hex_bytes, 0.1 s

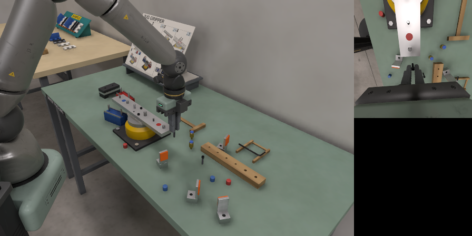R -7 505 746, 0 100 0, 73 0 69, 8. Base. Camera 1433, 0 53 85, 100 0 0

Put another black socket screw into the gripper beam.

8BC8297557F87FD6B0FFF800800800
